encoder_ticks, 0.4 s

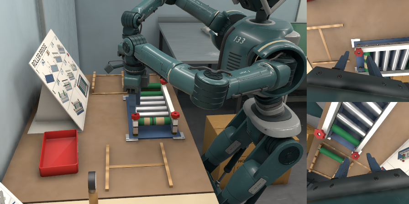R joints 121 28 -121 93 -63 75 97, 483 -130 140, 0 1 -100, 68 74 1, 52. L joints 93 35 -84 93 -87 98 -140, 486 147 127, 0 0 -100, -31 -95 0, 52. Torso joints 351. Base. Camera 557 1135 647, -12 -88 -45, -99 12 3
3428,2365,676,3107,1337,2903,3149,52,3111,2445,1090,3108,1062,3160,459,52,351,0,0,2048

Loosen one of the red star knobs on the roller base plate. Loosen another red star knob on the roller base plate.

3456,2363,608,3116,1362,2856,3501,52,3110,2445,1090,3108,1061,3159,459,52,352,0,0,2048
